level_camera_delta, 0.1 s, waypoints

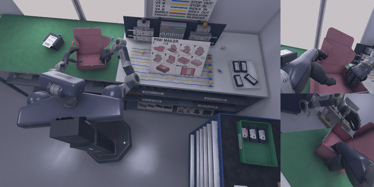R -305 1270 821, -20 98 -4, -94 -20 -26, 3, tips 18 43 120, 22 62 124, 4 61 123, -12 60 121, -27 61 109. L -486 1134 793, 74 51 44, 27 37 -89, 83, tips 15 2 124, 20 -95 126, 4 -96 125, -13 -96 122, -28 -96 107. Base. Camera 2140, -1 92 38, 100 1 0

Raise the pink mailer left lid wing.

R499514498499500498497t502525487i498484494m500493498r500498499l499500500 L499505486507524515508t500504500i501494499m500496500r500496500l500496498 B501499500
